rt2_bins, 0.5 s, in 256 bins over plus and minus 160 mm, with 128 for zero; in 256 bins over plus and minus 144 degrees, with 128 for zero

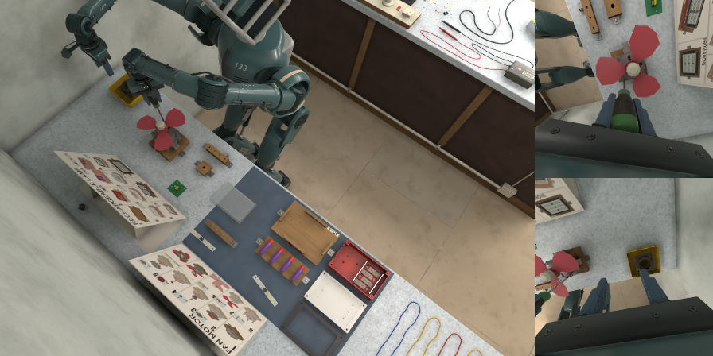R 469 -325 290, 0 1 -100, 17 -98 -1, 56. L 400 -114 259, 0 1 -100, 95 -31 -1, 29. Base. Camera 599 780 1422, -25 -31 -92, -77 64 0

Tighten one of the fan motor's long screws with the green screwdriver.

0 128 128 128 128 128 128 125 127 128 121 128 128 128 253 128 128 128
